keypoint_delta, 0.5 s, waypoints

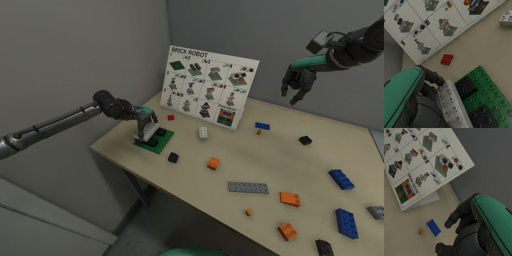R 290 240 375, 1 100 0, -13 0 99, 15, tips 15 25 125, 15 68 125, 6 44 75, -10 40 67, -22 39 60. L -177 436 426, 1 100 -1, -40 0 -92, 66, tips 15 10 124, 15 -97 126, 6 -45 63, -10 -43 56, -22 -42 51. Base. Head -2 40. Camera 483, 0 71 71, 100 0 0

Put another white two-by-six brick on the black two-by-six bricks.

R500500500501500495500500504t500500500i500500500m499500499r500500500l500500500 L500501500498499497502499505t500502500i500497500m500500500r500500500l500500500 B500500500
